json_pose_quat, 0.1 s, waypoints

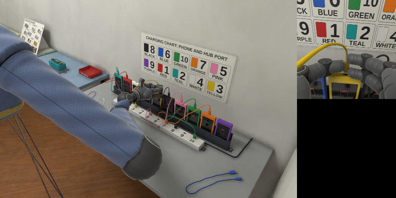R 829 -194 1037, 98 12 -16, 12 -99 1, 3, tips 0 -14 158, 15 9 161, -15 13 161. Base. Camera 39 -950 1661, 58 61 -54, 73 -69 1
{"arm": {"position": [0.829, -0.194, 1.037], "rotation": [0.037, -0.760, -0.049, -0.647], "gripper": 0.003, "thumb": [0.000, -0.014, 0.158], "index": [0.015, 0.009, 0.161], "middle": [-0.015, 0.013, 0.161]}, "base": [0.000, 0.000, 0.000]}

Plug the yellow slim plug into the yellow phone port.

{"arm": {"position": [0.832, -0.194, 1.034], "rotation": [0.036, -0.759, -0.045, -0.648], "gripper": 0.000, "thumb": [0.000, -0.004, 0.152], "index": [0.015, 0.000, 0.156], "middle": [-0.015, 0.003, 0.155]}, "base": [0.000, 0.000, -0.001]}
